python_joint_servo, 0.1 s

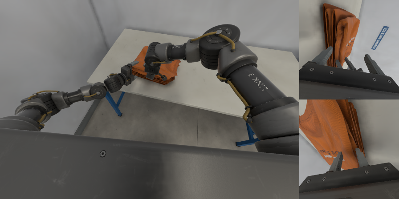R joints 90 -8 -117 72 -58 -28 100, 652 28 95, 60 1 -80, -76 34 -56, 41. L joints 43 42 -73 108 11 -37 -34, 627 143 133, 85 -42 -31, 27 -14 95, 99. Torso joints 762. Base. Head 5 60. Camera 117 6 641, 50 4 -87, 9 -100 0
right.servo_j([1.571, -0.137, -2.036, 1.254, -1.016, -0.489, 1.749])
right.gripper.move(0.041)
left.servo_j([0.742, 0.725, -1.277, 1.893, 0.196, -0.643, -0.597])
left.gripper.move(0.099)
torso.move(0.762)
base.move(0.000, 0.000, 0.000)
head.move(0.088, 1.046)

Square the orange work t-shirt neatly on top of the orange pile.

right.servo_j([1.570, -0.134, -2.038, 1.242, -1.007, -0.483, 1.735])
head.move(0.087, 1.046)
